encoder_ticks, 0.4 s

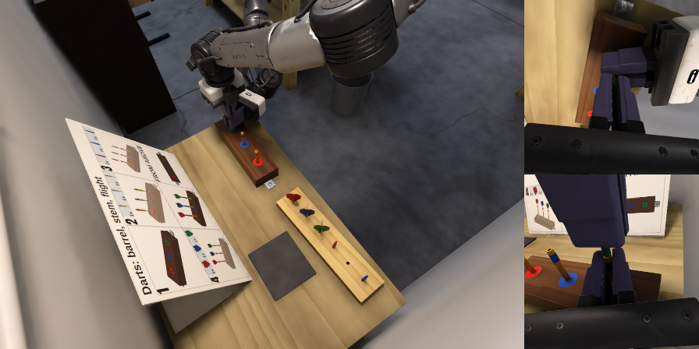R joints 31 14 -81 77 -73 -48 -66, 522 51 70, 92 40 0, 40 -92 0, 7. L joints 81 17 -114 85 83 -63 -11, 522 51 120, 0 0 -100, -99 -14 0, 5. Torso joints 611. Camera 686 592 702, -21 -47 -86, -86 50 -6
2401,2203,1121,2927,1221,1506,1302,7,2973,2241,755,3015,2996,1326,1925,5,611

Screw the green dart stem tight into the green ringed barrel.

2402,2204,1121,2930,1223,1506,1298,0,2984,2235,741,3015,3007,1335,1299,0,610
